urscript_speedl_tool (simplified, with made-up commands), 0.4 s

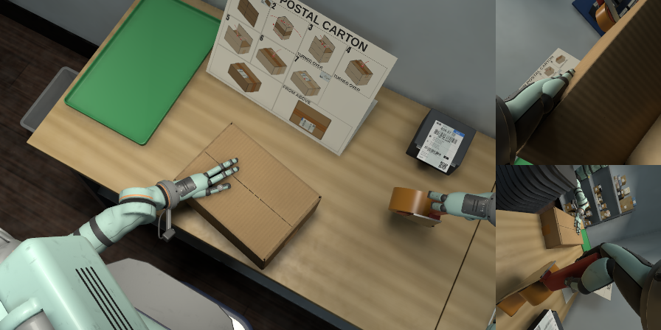R 387 967 286, 1 94 35, -97 -7 22, 16, tips 16 24 104, 18 53 105, 3 53 104. L -70 1179 387, 37 90 24, -75 44 -49, 25, tips 46 -87 63, 22 -120 82, 4 -129 86. Base. Camera 1245, 1 94 35, 100 -1 0

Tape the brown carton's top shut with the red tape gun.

right: speedl(in_tool([0.024, 0.174, -0.110, -0.09, 0.22, 0.48]), a=5)
right: rq_move(250)
right: set_thumb([-0.003, 0.000, 0.000])
right: set_index([0.000, 0.000, 0.000])
right: set_middle([0.000, 0.000, 0.000])
left: speedl(in_tool([0.000, 0.000, 0.000, 0.00, 0.00, 0.00]), a=5)
left: rq_move(224)
left: set_thumb([-0.002, -0.003, 0.001])
left: set_index([0.000, 0.000, 0.000])
left: set_middle([0.000, 0.000, 0.000])
set_base([0.000, 0.000, 0.000])
